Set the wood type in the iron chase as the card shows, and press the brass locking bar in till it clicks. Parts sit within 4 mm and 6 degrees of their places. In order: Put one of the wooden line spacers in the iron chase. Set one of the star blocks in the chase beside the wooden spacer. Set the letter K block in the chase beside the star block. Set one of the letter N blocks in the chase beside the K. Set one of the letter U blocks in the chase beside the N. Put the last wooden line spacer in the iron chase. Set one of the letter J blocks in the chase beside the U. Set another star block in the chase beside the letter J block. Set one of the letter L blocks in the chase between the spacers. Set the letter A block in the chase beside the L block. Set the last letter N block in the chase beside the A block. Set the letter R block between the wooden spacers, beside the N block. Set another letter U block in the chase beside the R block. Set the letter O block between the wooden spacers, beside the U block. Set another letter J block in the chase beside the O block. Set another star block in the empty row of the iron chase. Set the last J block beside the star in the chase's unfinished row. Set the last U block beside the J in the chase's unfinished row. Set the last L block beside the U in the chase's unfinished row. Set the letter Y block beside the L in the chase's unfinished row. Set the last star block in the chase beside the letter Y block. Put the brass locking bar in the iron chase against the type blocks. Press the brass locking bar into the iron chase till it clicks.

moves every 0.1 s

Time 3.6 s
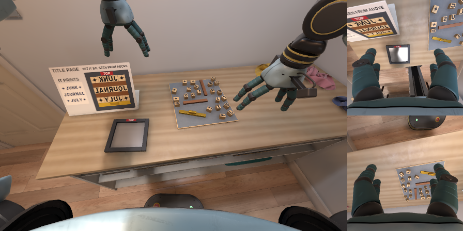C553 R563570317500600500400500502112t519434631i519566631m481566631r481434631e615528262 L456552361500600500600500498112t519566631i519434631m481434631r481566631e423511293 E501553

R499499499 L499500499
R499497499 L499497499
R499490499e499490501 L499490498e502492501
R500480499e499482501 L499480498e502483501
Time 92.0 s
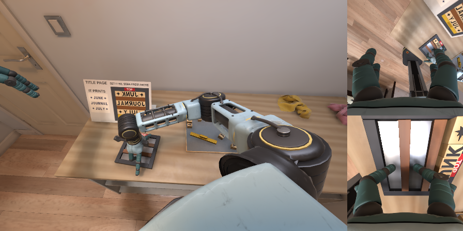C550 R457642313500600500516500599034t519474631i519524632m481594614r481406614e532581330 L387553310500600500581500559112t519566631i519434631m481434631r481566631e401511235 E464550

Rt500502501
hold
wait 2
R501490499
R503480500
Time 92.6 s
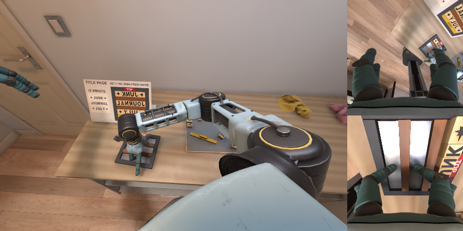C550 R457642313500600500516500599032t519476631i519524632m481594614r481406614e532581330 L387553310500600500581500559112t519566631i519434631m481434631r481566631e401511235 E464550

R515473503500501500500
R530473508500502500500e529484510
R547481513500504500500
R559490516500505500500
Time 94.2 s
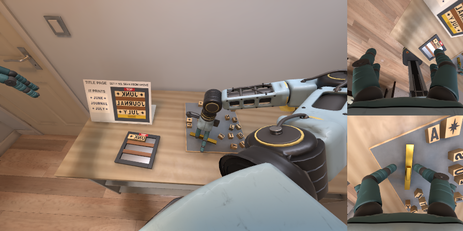C550 R534633335499600500536501593032t519476631i519524632m481594614r481406614e598545308 L387553310500600500581500559112t519566631i519434631m481434631r481566631e401512235 E464550

R566499518500506499500
R566500518500505499500
R567500518501505499500
R566500517501505499500
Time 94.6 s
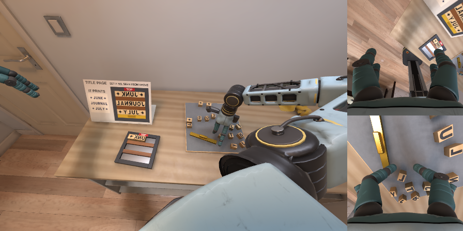C550 R557633342500600499542501591032t519476631i519524632m481594614r481406614e603537296 L386553310500600500581500559112t519566631i519434631m481434631r481566631e401512236 E464550

R561500516501505500500
R555499514500504500500
R543499511500504499500
R531499507
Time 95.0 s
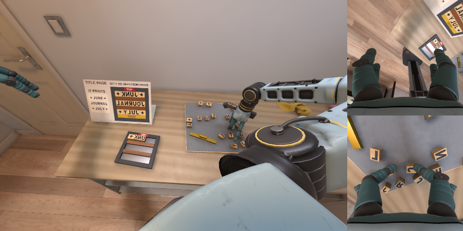C550 R576633347499600499547501588032t519476631i519524632m481594614r481406614e604534291 L386553310500600500581500559112t519566631i519434631m481434631r481566631e401512236 E464550

R517499504
hold
hold
hold
hold
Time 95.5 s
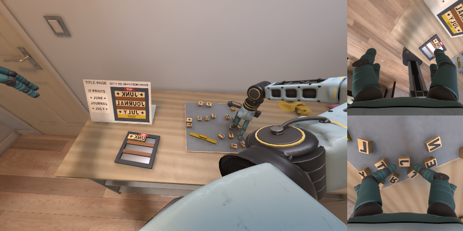C550 R581633348500600500548500588032t519476631i519524632m481594614r481406614e604534291 L386553310500600500581500559112t519566631i519434631m481434631r481566631e401512236 E464550

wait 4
R499499498
hold
R499499498
hold
hold
R500507498
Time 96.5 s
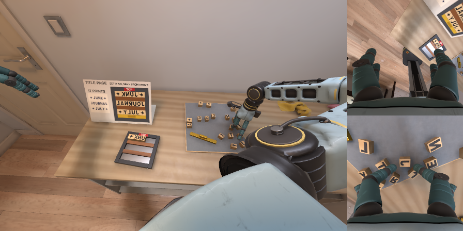C550 R580633348500600500548500588032t519476631i519524632m481594614r481406614e604533290 L386553310500600500581500559112t519566631i519434631m481434631r481566631e401512236 E464550

R500514498e500508506
R500518498500499500500
R500516498
R499510498
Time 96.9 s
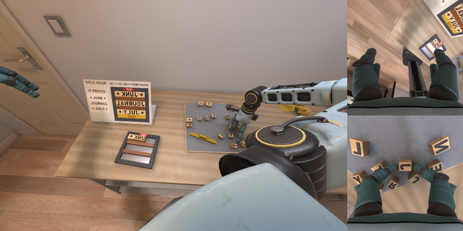C550 R580639348500600499547501588032t519476631i519524632m481594614r481406614e604536293 L386553310500600500581500559112t519566631i519434631m481434631r481566631e401512235 E464550

hold
hold
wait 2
Rt500506500i500494500
hold
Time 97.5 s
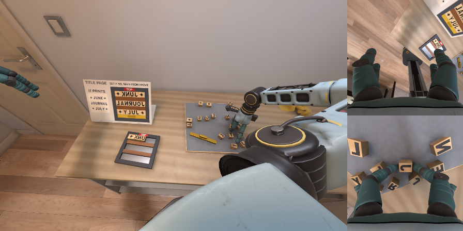C550 R580640348500600499547500588032t519476631i519524632m481594614r481406614e604536293 L386553310500600500581500559112t519566631i519434631m481434631r481566631e401512236 E464550

hold
Rt500503500
Rt500504499i500496498
Rt500505499i500495498
Rt500505498i500494498
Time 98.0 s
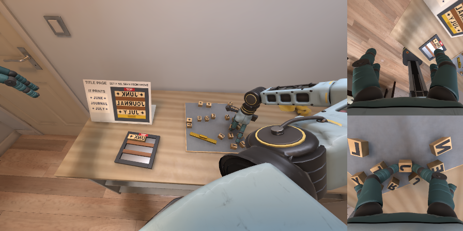C550 R580640348500600499547500588023t519481632i519520632m481594614r481406614e604536293 L386553310500600500581500559112t519566631i519434631m481434631r481566631e401512236 E464550

Rt500505497i500492497
Ri500491497
Ri500490497
hold
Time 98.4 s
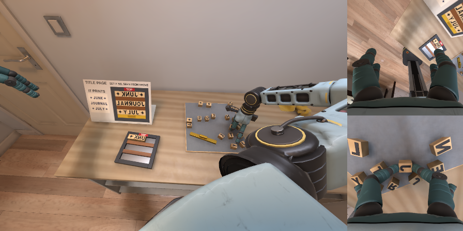C550 R580640348500600499547500588022t519482630i519520631m481594614r481406614e604536293 L386553310500600500581500559112t519566631i519434631m481434631r481566631e401512236 E464550

hold
R500490499
R498480498
R486473497501499500500
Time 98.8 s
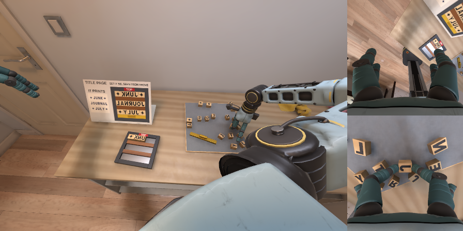C550 R580636348500600500547500588022t519481630i519519631m481594614r481406614e604535292 L386553310500600500581500559112t519566631i519434631m481434631r481566631e401512235 E464550

R470473494500498500500
R453482492500496500500
R442491490500495500500
R435498489500494501500
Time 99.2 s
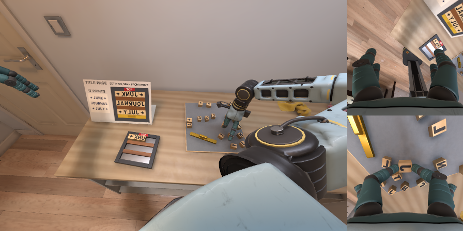C550 R564630346501600500543500590022t519481630i519519631m481594614r481406614e604534293 L386553310500600500581500559112t519566631i519434631m481434631r481566631e401512236 E464550

R433500489500494501500
R433500488500494501500
R433500488500495501500
R433500488500495501500
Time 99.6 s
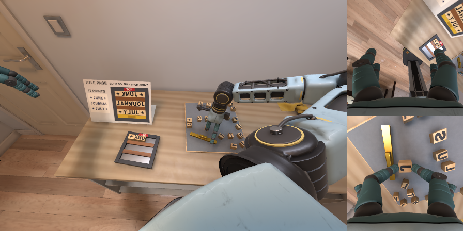C550 R541631342500600500537500593022t519482630i519519631m481594614r481406614e600541303 L386553310500600500581501559112t519566631i519434631m481434631r481566631e401512236 E464550

R433501488500494500500
R433501489500494500500
R433501489500494500500
R432500488500495501500e456537538
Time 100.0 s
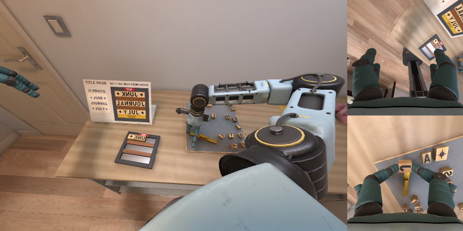C550 R518631338501600499530500595022t519482630i519519631m481594614r481406614e590555317 L387553310500600500581501559112t519566631i519434631m481434631r481566631e401512235 E464550

R432500488500494501500
R433500488501494501500
R433500488501494501500
R433500488501494501500
